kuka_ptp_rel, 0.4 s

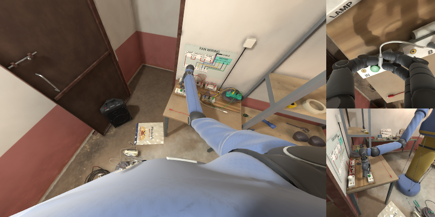R joints 34 2 4 61 16 -98 124, 920 -305 830, -5 6 -100, -81 -59 1, 8, tips 0 -16 159, 15 14 160, -15 14 160. Torso joints 933. Base. Camera 128 -11 1734, 53 -4 -85, -8 -100 0

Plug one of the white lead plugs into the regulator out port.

PTP_REL {A1 0.02, A2 0.00, A3 0.00, A4 -0.05, A5 -0.01, A6 0.02, A7 0.01}
GRIP(1.5)
SET_thumb({thumb_x 0.0, thumb_y 1.4, thumb_z -0.2})
SET_index({index_x 0.0, index_y -3.0, index_z 0.0})
SET_middle({middle_x 0.0, middle_y -1.5, middle_z -0.7})
